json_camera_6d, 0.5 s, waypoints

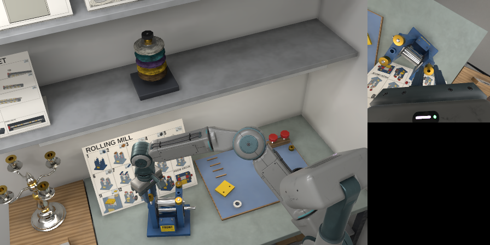R -123 269 1505, 6 73 68, -67 53 -52, 25. Base. Camera 1417, -6 -73 -68
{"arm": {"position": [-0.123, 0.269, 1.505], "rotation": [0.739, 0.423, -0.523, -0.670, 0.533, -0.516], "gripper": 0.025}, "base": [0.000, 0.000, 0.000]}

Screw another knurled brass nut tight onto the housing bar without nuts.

{"arm": {"position": [-0.122, 0.274, 1.507], "rotation": [0.739, 0.425, -0.523, -0.670, 0.542, -0.507], "gripper": 0.000}, "base": [0.000, 0.000, 0.000]}
